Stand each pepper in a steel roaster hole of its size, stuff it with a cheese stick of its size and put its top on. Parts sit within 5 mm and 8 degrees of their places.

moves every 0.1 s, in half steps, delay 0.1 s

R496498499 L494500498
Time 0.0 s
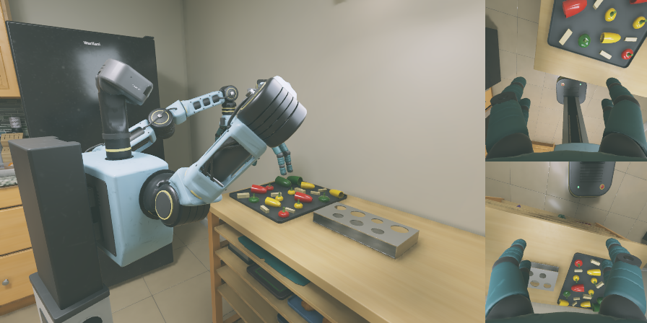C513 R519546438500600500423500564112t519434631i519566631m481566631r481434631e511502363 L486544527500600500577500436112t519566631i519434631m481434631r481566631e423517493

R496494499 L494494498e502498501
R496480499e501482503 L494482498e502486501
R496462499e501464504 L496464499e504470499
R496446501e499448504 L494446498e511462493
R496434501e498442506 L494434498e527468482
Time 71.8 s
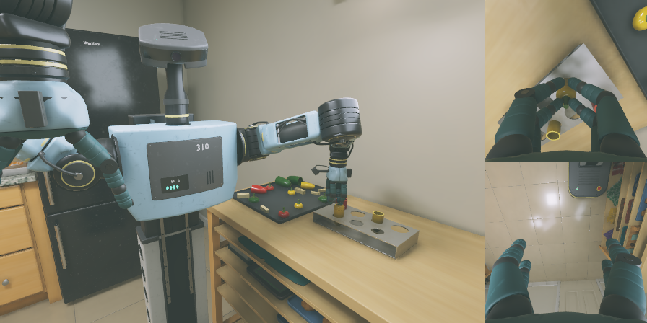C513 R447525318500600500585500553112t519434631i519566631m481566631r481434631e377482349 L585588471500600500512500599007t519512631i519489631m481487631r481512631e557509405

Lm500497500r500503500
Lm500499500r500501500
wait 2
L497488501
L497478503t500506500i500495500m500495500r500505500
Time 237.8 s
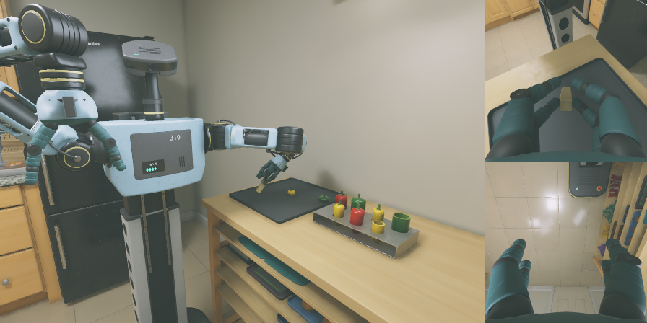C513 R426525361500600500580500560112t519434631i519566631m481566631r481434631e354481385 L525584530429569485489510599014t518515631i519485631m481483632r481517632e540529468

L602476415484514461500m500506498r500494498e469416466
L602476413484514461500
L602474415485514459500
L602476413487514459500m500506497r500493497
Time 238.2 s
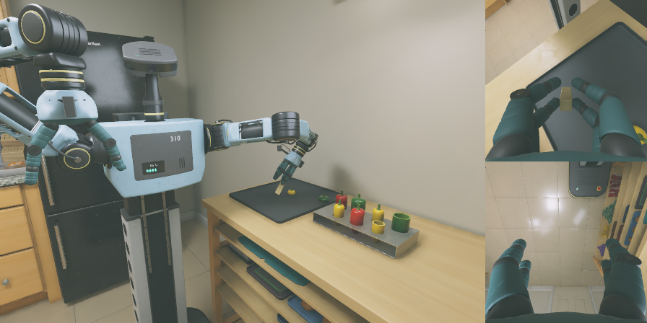C513 R426525361500600500580500560112t519434631i519566631m481566631r481434631e354482386 L542581515444581483500520598014t518515631i519485631m481484632r481517632e535517462

L602478415487516459500m500507497
L602478413488516460500
L602478415488516460500r500493497
L602478413491516459500
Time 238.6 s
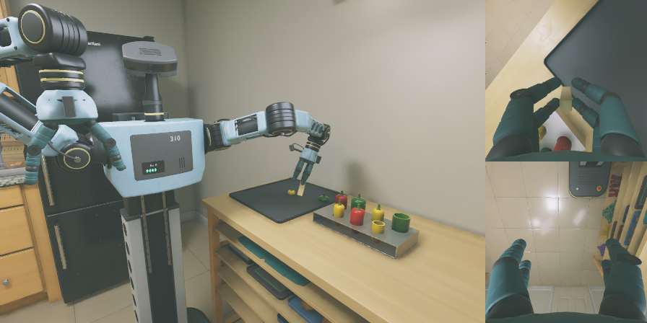C513 R426525361500600500580500560112t519434631i519566631m481566631r481434631e354482386 L560577501463591481515526596014t518515631i519485631m481484631r481516631e530511457

L602480415491518459500
L602480413493518459500m500508497r500492497
L603480415493518459500
L603480415495518458500
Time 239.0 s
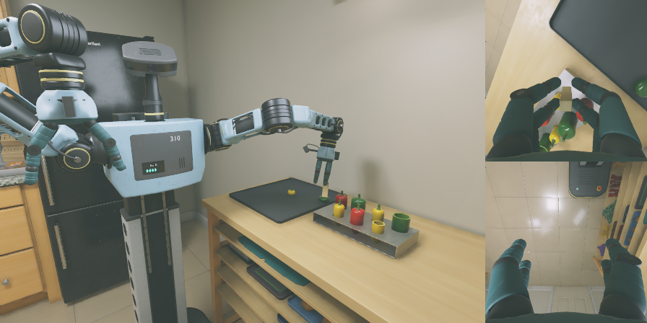C513 R426525361500600500580500560112t519434631i519566631m481566631r481434631e354482386 L578574486482596480531525592014t518515631i519485631m481484631r481516631e527508454

L603480415495518458500m500508497
L602480413497518459500
L602480413497518459500m500509497r500491497
L604480413497518459500
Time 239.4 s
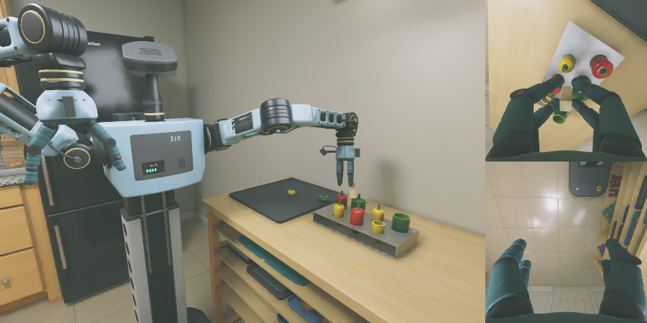C513 R426525361500600500580500560112t519434631i519566631m481566631r481434631e354482386 L597570472502598479545518587014t518515631i519485631m481484631r481516631e526509453

L604482413499516461500
L603486415499514466500
L598496420499510472500r500490497
L589510427499508478500m500510497
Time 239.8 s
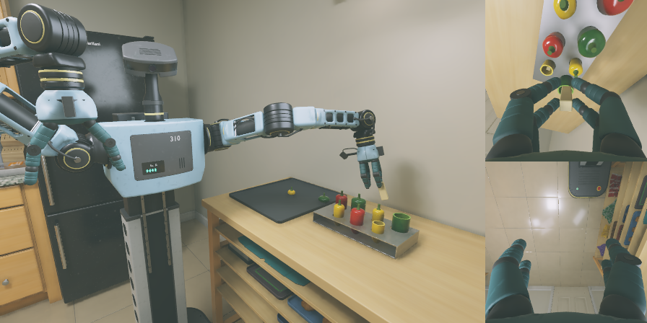C513 R426525361500600500580500560112t519434631i519566631m481566631r481434631e354482386 L615567457520595478556507582014t518515631i519485631m481484631r481516631e529512455

L568528443499506485500
L548542459499504489500
L525546477
L510540489
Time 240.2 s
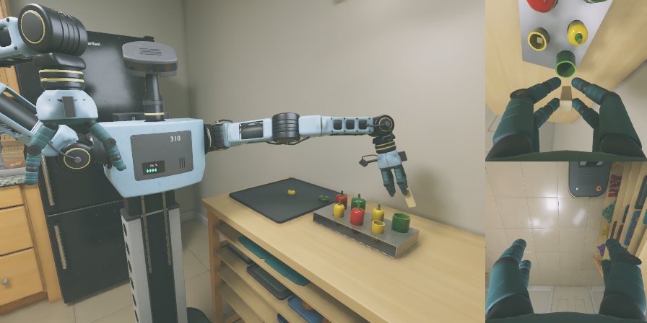C513 R426525361500600500580500560112t519434631i519566631m481566631r481434631e354482386 L628571447528593478560500580014t518515631i519485631m481484631r481516631e536520463

L501526496r500489497
hold
Lm500511496
hold
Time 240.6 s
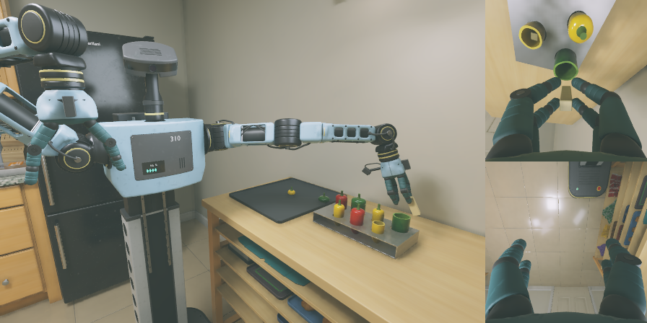C513 R426525361500600500580500560112t519434631i519566631m481566631r481434631e354482386 L630577445530593478560500580014t518515631i519485631m481484631r481516632e537524464

hold
Lr500489496
Lm500512496
L496496501
Lr500488496
hold
Lr500488495
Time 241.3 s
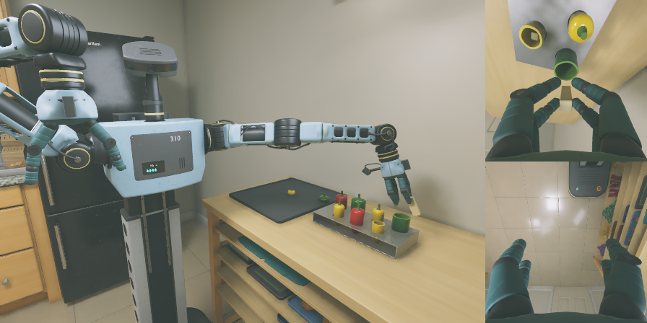C513 R426525361500600500580500560112t519434631i519566631m481566631r481434631e354482386 L630576445530593478560500580014t518515631i519485631m481484631r481516632e537524464

hold
hold
L495486502m500513495
L495474502
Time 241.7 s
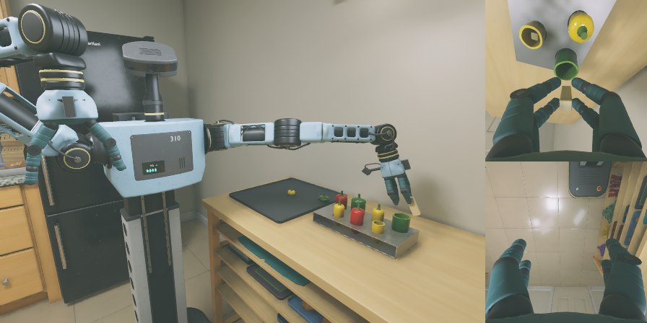C513 R426525361500600500580500560112t519434631i519566631m481566631r481434631e354482386 L630576445530593478560500580014t518515631i519485631m481484631r481516631e537524464

L492458506r500488495
L487452508501500503500
L474462519504500506500
L463482527506500508500m500514495
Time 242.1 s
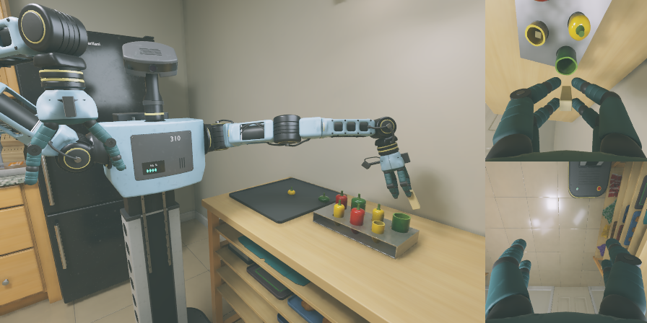C513 R426525361500600500580500560112t519434631i519566631m481566631r481434631e354482386 L629570446529593478560500580014t518515631i519485631m481484631r481516631e536521464

L455510533507500509500
L452530534509500510500
L464538525507500509500r500487495
L478536516
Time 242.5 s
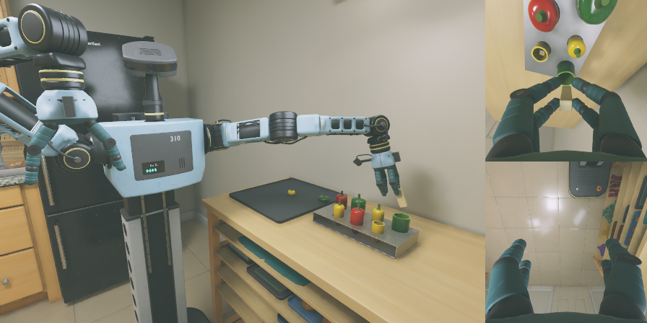C513 R426525361500600500580500560112t519434631i519566631m481566631r481434631e354482386 L622572451524595482560500580014t518515631i519485631m481484631r481516631e532518458

L491524507
Lm500514494
hold
hold
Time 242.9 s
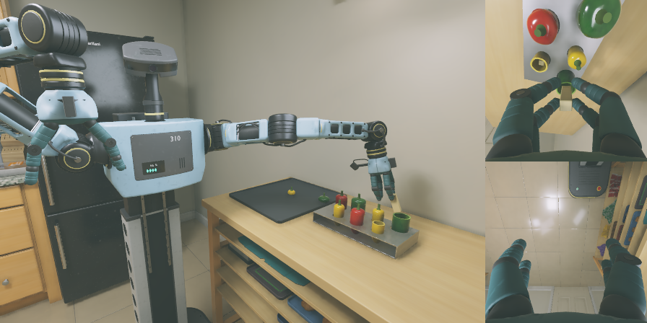C513 R426525361500600500580500560112t519434631i519566631m481566631r481434631e354482386 L621576452522596483560500580014t518515631i519485631m481484631r481516631e532519456

Lr500486494
L498498499
L503502497503500503500m500514494
L507508492504500506500
L511518491506500508500
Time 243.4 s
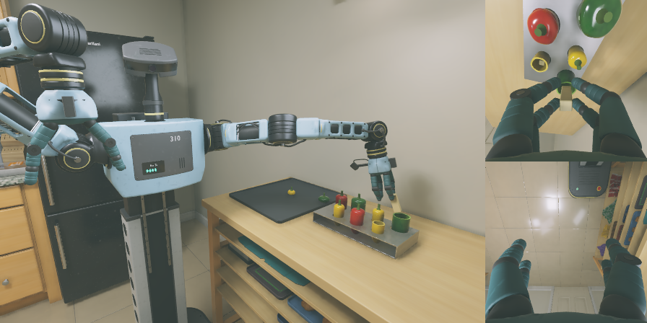C513 R426525361500600500580500560112t519434631i519566631m481566631r481434631e354482386 L621576452522596483560500580014t518515631i519485631m481484631r481516631e532520457

L512526489504500506500m500515494
L511532493r500485494
L509534493
L506532494
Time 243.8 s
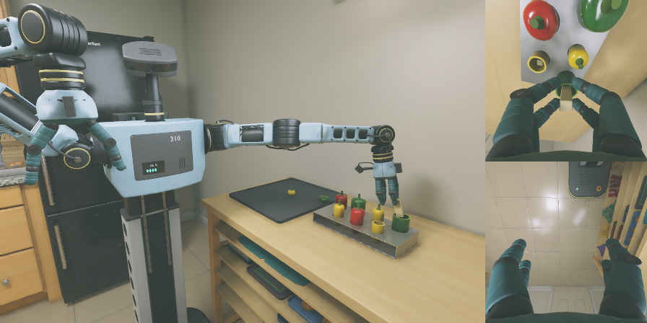C513 R426525361500600500580500560112t519434631i519566631m481566631r481434631e354482386 L623580450518597487560500580014t518515631i519485631m481485631r481516631e536524462

L506530494
L504524495
L503520497t500507500i500493500m500508495r500491495
Lt500508500i500492500m500505496r500494496
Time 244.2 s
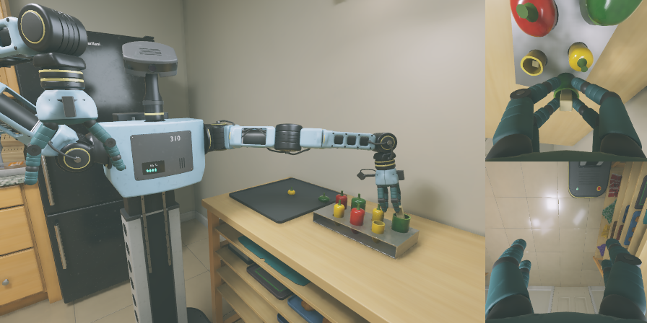C513 R426525361500600500580500560112t519434631i519566631m481566631r481434631e354482386 L625586449518597487560500580014t518515631i519485631m481485631r481516631e538528466

Lm500504496r500496496
L497500501500500500500i500496500m500503497r500497497
L496498501m500502498r500498498
Lm500501499r500499499
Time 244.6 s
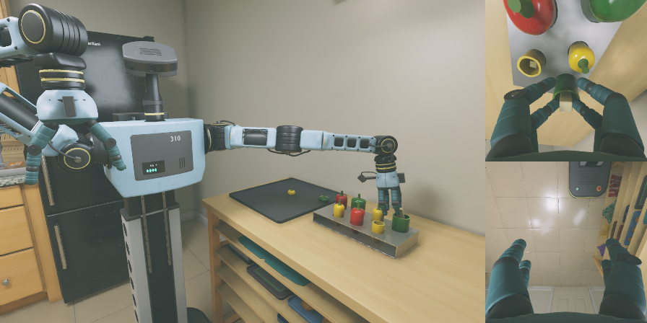C513 R426525361500600500580500560112t519434631i519566631m481566631r481434631e354482386 L625588448518597486560500580029t518523631i519478631m481483629r481517629e539529467

Lm500499500r500501500
Lr500501500
Lm500498501r500502501
Lm500497501r500503501
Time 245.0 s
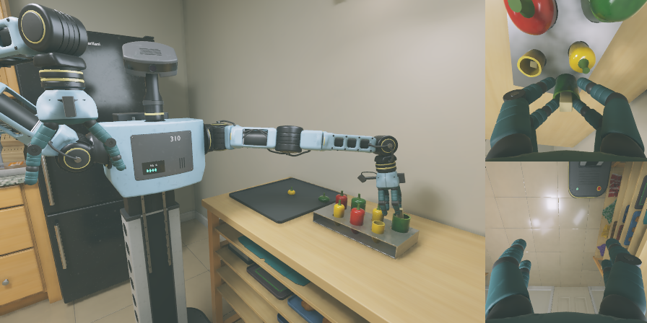C513 R426525361500600500580500560112t519434631i519566631m481566631r481434631e354482386 L625588448518597487560500580030t518523631i519477631m481482629r481518629e539530468

Lm500495502r500504502
Lr500504502
hold
hold
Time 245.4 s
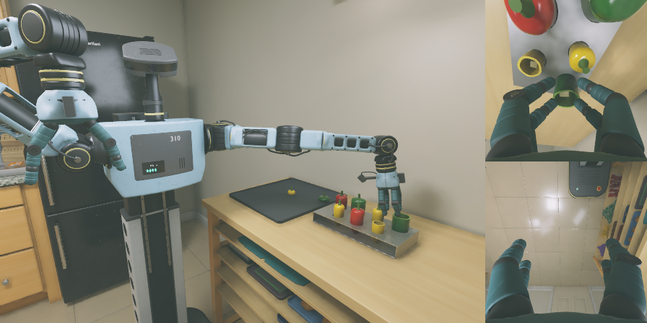C513 R426525361500600500580500560112t519434631i519566631m481566631r481434631e354482386 L625588448518597487560500580030t518523631i519477631m481478630r481521630e539529468

Lr500501500
Lr500501500
hold
hold
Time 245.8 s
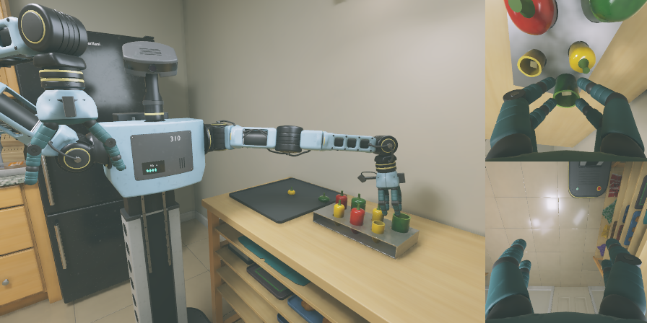C513 R426525361500600500580500560112t519434631i519566631m481566631r481434631e354482386 L625588448518597487560500580030t518523631i519477631m481477631r481523631e539529468

hold
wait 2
L497486503
L497472503
L492456512
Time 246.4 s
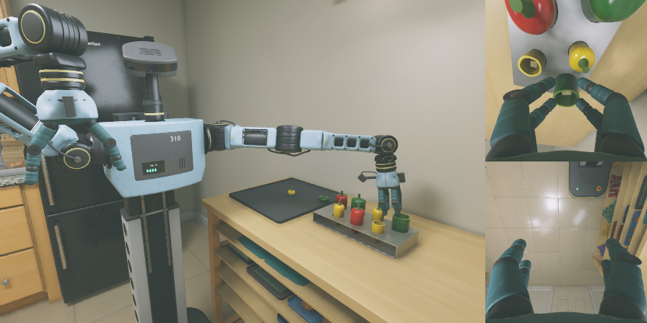C513 R426525361500600500580500560112t519434631i519566631m481566631r481434631e354482386 L625587449518597487560500580030t518523631i519477631m481477631r481523631e539529468

L482448521t500496500i500505500m500504500r500495500
L467450546
L452458570501500503500t500496500i500504500m500504500
L437476597502500505500i500504499m500504499r500495499
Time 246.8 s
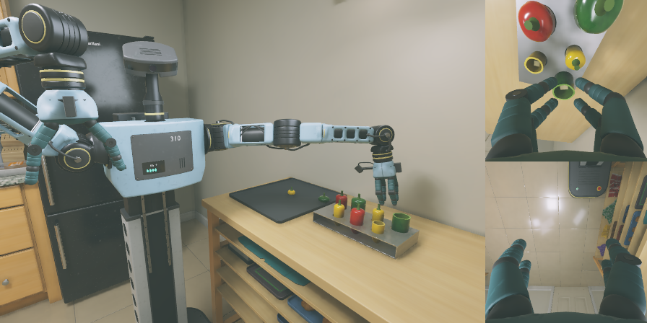C513 R426525361500600500580500560112t519434631i519566631m481566631r481434631e354482386 L622579453518597486560500580023t518520631i519481631m481480631r481520631e536524463

L430490611504500506500t500501500i500500501m500499500r500499500
L425502620506500506500t500497500i500505499m500505499r500494499
L424508622508500507500t500499500i500499500m500500501r500501500
L424510622507500509500i500499500
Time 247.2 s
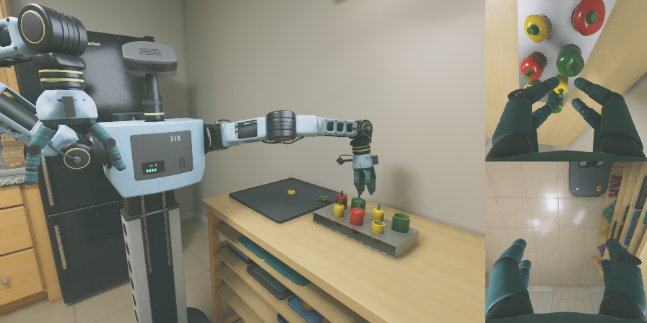C513 R426525361500600500580500560112t519434631i519566631m481566631r481434631e354482386 L611577472516598488560500580019t518518631i519483631m481483630r481516631e530517455

L425512620507500509500
L426510621506500508500
L426510622506500508500
L426510622506500508500
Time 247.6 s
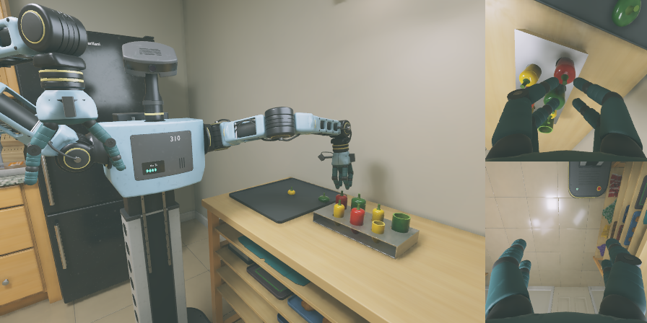C513 R426525361500600500580500560112t519434631i519566631m481566631r481434631e354482386 L598579492512599491560500580020t518518631i519482631m481482631r481518631e529515454

L424512622507500509500
L424512622507500509500
L426510622507500509500
L426510622506500508500
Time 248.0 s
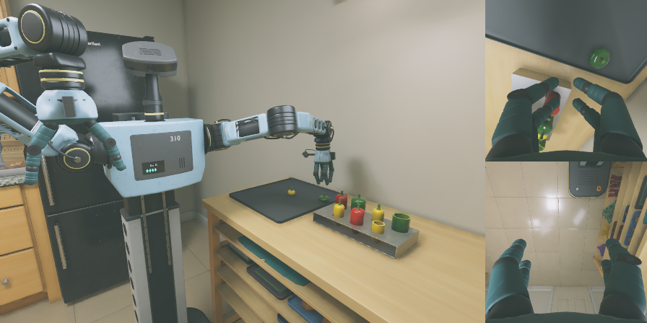C513 R426525361500600500580500560112t519434631i519566631m481566631r481434631e354482386 L586581512508600494560500580020t518518631i519482631m481482631r481518631e532513458

L426510621506500508500
L425512620506500506500
L425512620506500506500
L425514618506500506500
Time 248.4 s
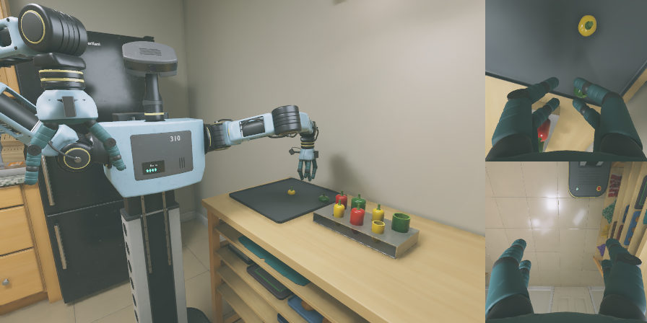C513 R426525361500600500580500560112t519434631i519566631m481566631r481434631e354482386 L573583533504600497560500580020t518518631i519482631m481482631r481518631e537514467

L428516615506500506500
L437522601
L447526585
L464528555
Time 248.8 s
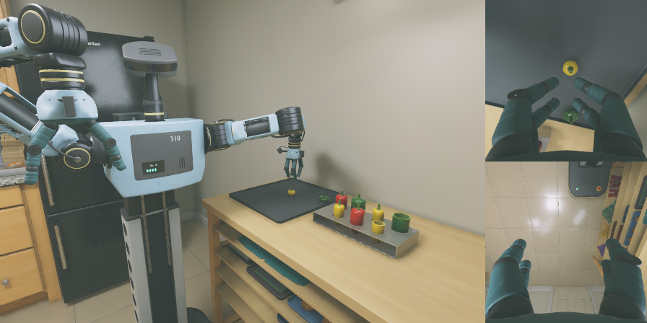C513 R426525361500600500580500560112t519434631i519566631m481566631r481434631e354482386 L562586552501600499560500580020t518518631i519482631m481482631r481518631e541515479

L479528531
L491520514
hold
hold
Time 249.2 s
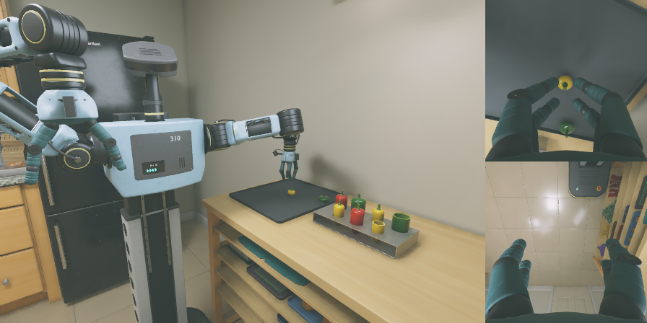C513 R426525361500600500580500560112t519434631i519566631m481566631r481434631e354482386 L558591557500600500560500580020t518518631i519482631m481482631r481518631e543517485

hold
L496506501
L496518499
L494536498
L494548498
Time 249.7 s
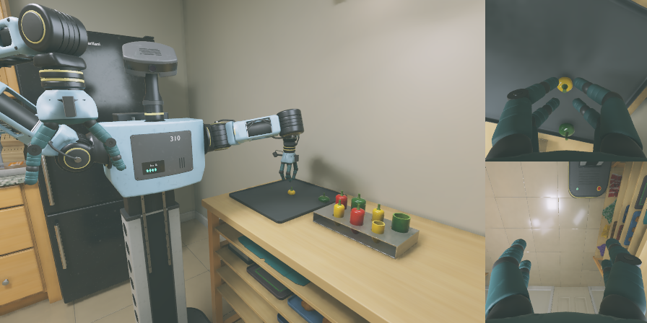C513 R426525361500600500580500560112t519434631i519566631m481566631r481434631e354482386 L558593557500600500560500580020t518518631i519482631m481482631r481518631e543517486

L494552498
L496546499
L496534501
L497524501
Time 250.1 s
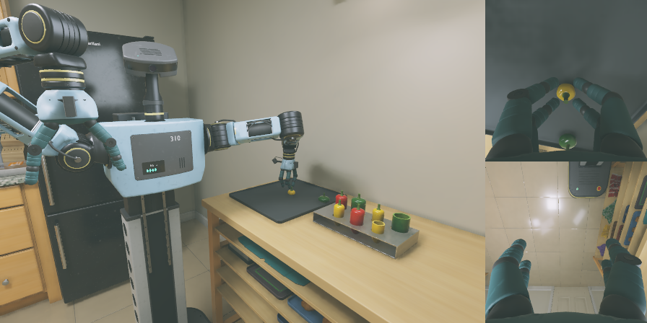C513 R426525361500600500580500560112t519434631i519566631m481566631r481434631e354482386 L558602557500600500560500580020t518518631i519482631m481482631r481518631e544519487

hold
L498506499
hold
Lt500496500i500505500m500506500r500496500
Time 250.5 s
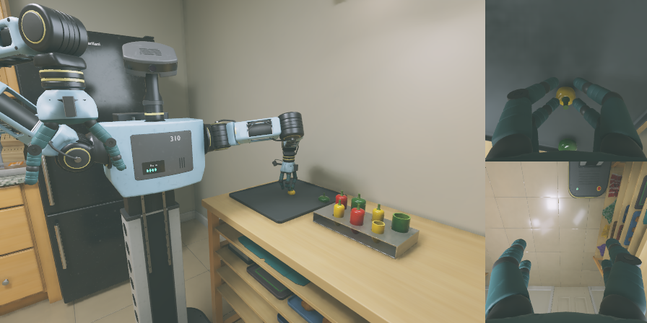C513 R426525361500600500580500560112t519434631i519566631m481566631r481434631e354482386 L558604557500600500560500580020t518518631i519482631m481482631r481518631e544520488

hold
Lt500496500m500506500r500496500
Lt500496500i500505500m500506499r500496500
Lt500496500i500505500m500506500r500496500
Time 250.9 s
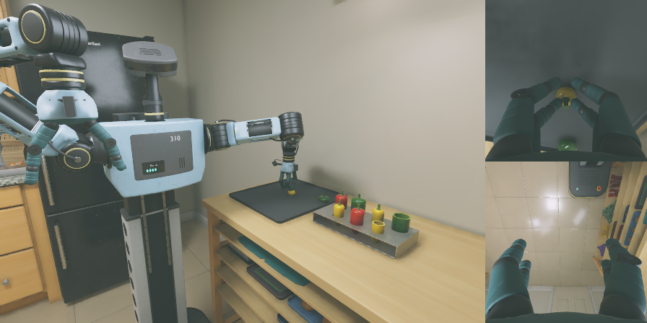C513 R426525361500600500580500560112t519434631i519566631m481566631r481434631e354482386 L558604557500600500560500580011t518514631i519486631m481488631r481514631e544520488

Lt500496500m500505500r500496500
Lt500496500i500505500m500505500r500495500
Lt500496500i500505500m500500499r500501500
Lt500496500i500505500m500499499
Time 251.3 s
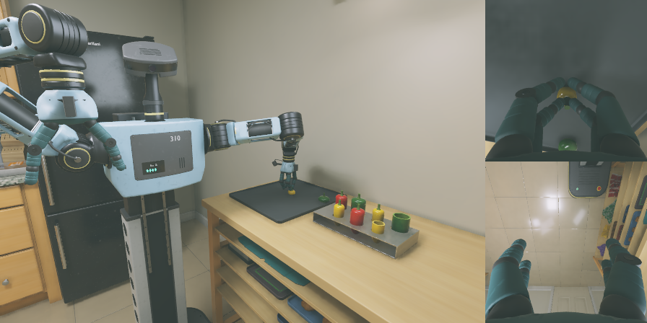C513 R426525361500600500580500560112t519434631i519566631m481566631r481434631e354482386 L558604557500600500560500580001t518509631i519491631m481491632r481512632e544520488

Lt500496500r500501499
Lt500498499i500504498m500508498r500493498
Li500505498m500509498r500491498
Lt500498498i500505497
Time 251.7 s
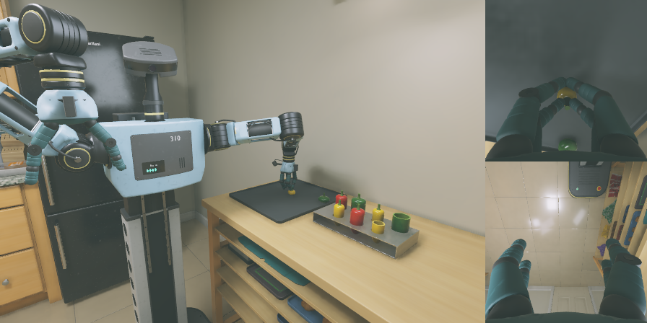C513 R426525361500600500580500560112t519434631i519566631m481566631r481434631e354482386 L558604557500600500560500580000t518507631i519494631m481492631r481512631e544520488

hold
Li500504498
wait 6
L500490500
L498476499
L498454499
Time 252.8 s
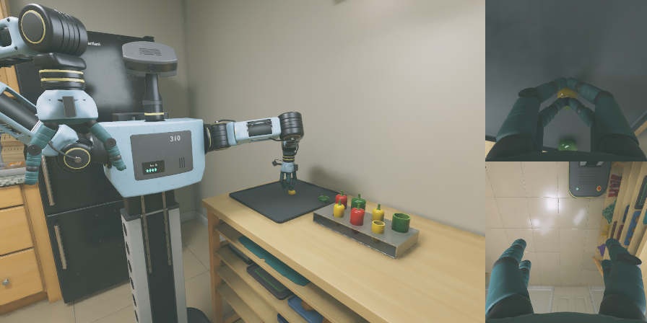C513 R426525361500600500580500560112t519434631i519566631m481566631r481434631e354482386 L558604557500600500560500580000t518507630i519494631m481492632r481512632e544520488

L499438497
L506428483
L514428465499502502500t500498499i500503498
L527436433499508502500
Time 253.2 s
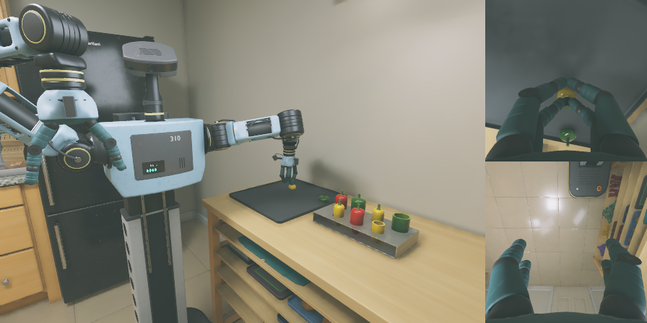C513 R426525361500600500580500560112t519434631i519566631m481566631r481434631e354482386 L558595556500600500560500580000t518507630i519494631m481492632r481511632e543517485

L538446407499514502500
L549460390500520500500
L552470380500524500500
L555476379498526499500
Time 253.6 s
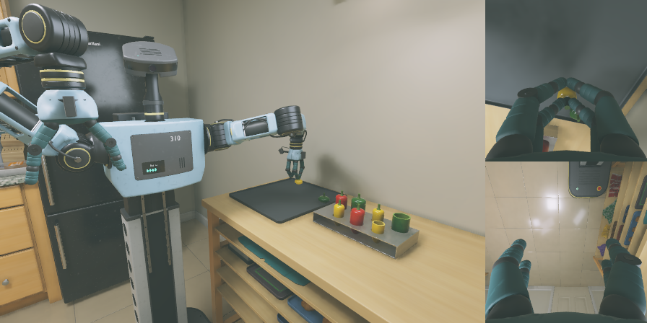C513 R426525361500600500580500560112t519434631i519566631m481566631r481434631e354482386 L564585543500600500565500576000t518507630i519494630m481492632r481511632e539514472

L555478377498528499500
L555480377498528499500
L555480377498528499500
L555480377498528499500
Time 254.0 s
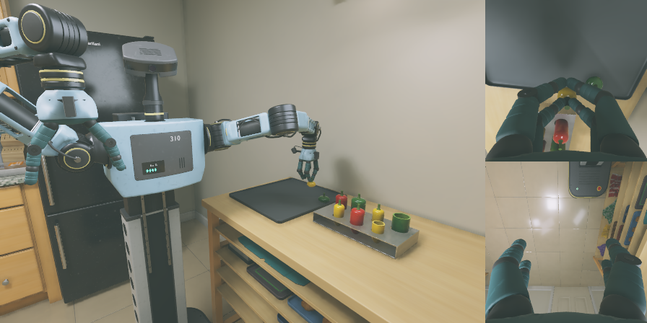C513 R426525361500600500580500560112t519434631i519566631m481566631r481434631e354482386 L574581521500600501577500564000t518507630i519494630m481492632r481511632e532513459

L555480377498528499500
L557480378498528499500
L557480378498528499500
L557480378498528499500
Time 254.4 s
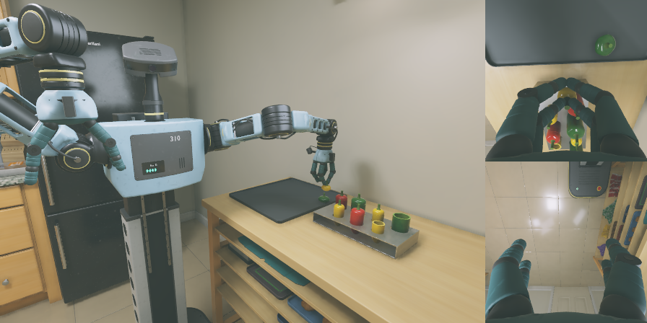C513 R426525361500600500580500560112t519434631i519566631m481566631r481434631e354482386 L584578500500600501586500551000t518507630i519494630m481492632r481511632e526513451

L557480378498528499500
L555482377498528499500
L557482378498528499500
L557482378498528499500
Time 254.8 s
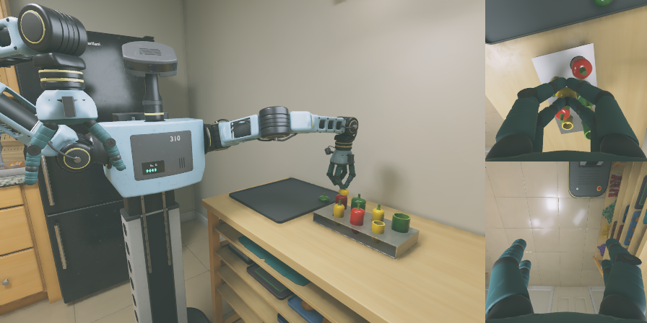C513 R426525361500600500580500560112t519434631i519566631m481566631r481434631e354482386 L594575479499600501594500535000t518507630i519494630m481492632r481511632e524514449

L556486380498526499500
L553496385498522499500
L549512396498518499500
L539530418497512497500
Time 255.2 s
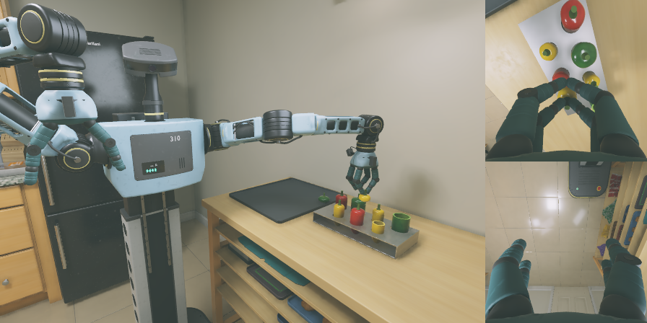C513 R426525361500600500580500560112t519434631i519566631m481566631r481434631e354482386 L604572457499600501598501520000t518507630i519494630m481492632r481511632e528517452

L526544443497508497500
L515546469
L506540489i500503499
L502526501498500499500
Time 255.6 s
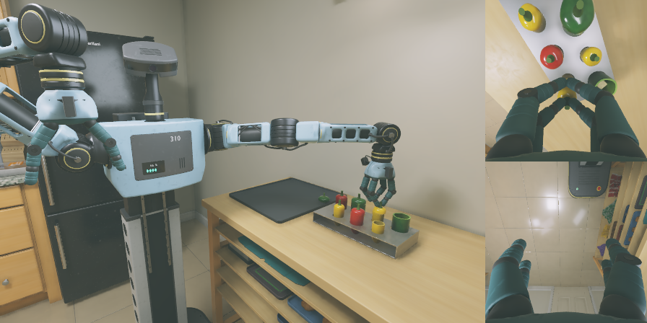C513 R426525361500600500580500560112t519434631i519566631m481566631r481434631e354482386 L609579445499600501599500514000t518507630i519494630m481492632r481511632e534523459

hold
hold
hold
hold
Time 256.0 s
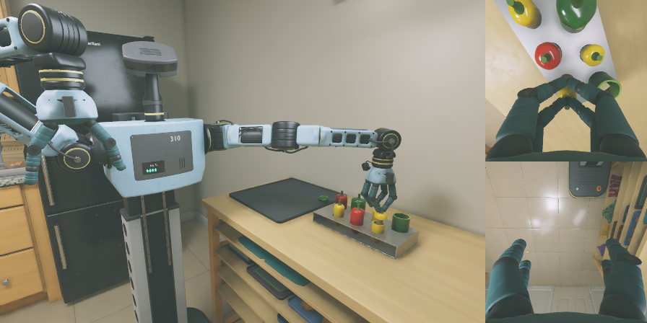C513 R426525361500600500580500560112t519434631i519566631m481566631r481434631e354482386 L610582445500600500599500514000t518507630i519494630m481492632r481511632e535525460

hold
hold
L495496502
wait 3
L496508505
